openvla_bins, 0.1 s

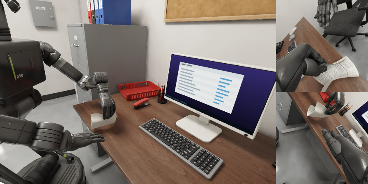R -226 256 583, 0 90 44, 39 -40 83, 29, tips 56 104 75, 27 143 97, 4 153 102, -18 145 97, -40 123 85. L -183 139 814, -2 92 38, -46 -34 82, 0, tips 15 -36 126, 21 -50 126, 4 -50 126, -13 -48 122, -28 -49 109. Camera 1285, 2 -92 -39

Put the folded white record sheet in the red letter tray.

128 128 128 128 128 128 77 128 128 128 128 128 128 128 128 128 128 128 128 128 128 128 130 127 128 128 128 128 1 128 128 128 128 128 128 128 128 128 128 128 128 128 128 128
